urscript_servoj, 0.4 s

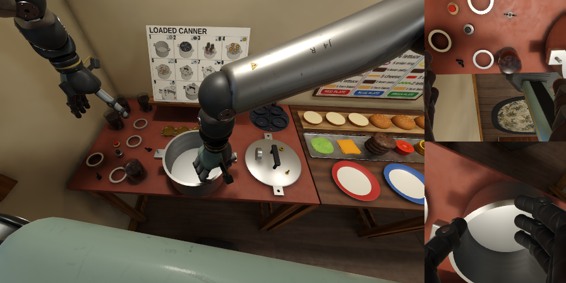R joints 118 3 -108 118 -62 16 81, 366 44 1008, 1 0 -100, -56 83 0, 53, tips 0 -41 145, 23 29 147, 0 29 147, -23 29 147. L joints -17 136 10 111 -60 35 -138, 460 426 1118, 0 0 -100, 0 -100 0, 126, tips 0 76 145, 23 -74 147, 0 -74 147, -23 -74 147. Torso joints 765. Base. Camera 128 15 1483, 59 9 -80, 16 -99 0
servoj([2.0536, 0.0448, -1.8913, 2.0583, -1.0876, 0.2815, 1.4171]) # right
rq_move(149) # right
set_thumb([0.000, -0.041, 0.145]) # right
set_index([0.023, 0.029, 0.147]) # right
set_middle([0.000, 0.029, 0.147]) # right
set_ring([-0.023, 0.029, 0.147]) # right
servoj([-0.2994, 2.3723, 0.1751, 1.9337, -1.0460, 0.6183, -2.4081]) # left
rq_move(0) # left
set_thumb([0.000, 0.076, 0.145]) # left
set_index([0.023, -0.074, 0.147]) # left
set_middle([0.000, -0.074, 0.147]) # left
set_ring([-0.023, -0.074, 0.147]) # left
set_torso([0.765])
set_base([0.000, 0.000, 0.0000])

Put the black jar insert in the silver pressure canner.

servoj([2.0316, 0.1623, -1.9009, 2.0440, -1.1448, 0.2865, 1.8100]) # right
rq_move(176) # right
set_thumb([0.000, -0.029, 0.144]) # right
set_index([0.023, 0.022, 0.146]) # right
set_middle([0.000, 0.022, 0.146]) # right
set_ring([-0.023, 0.022, 0.146]) # right
servoj([-0.2996, 2.3709, 0.1737, 1.9341, -1.0454, 0.6165, -2.4089]) # left
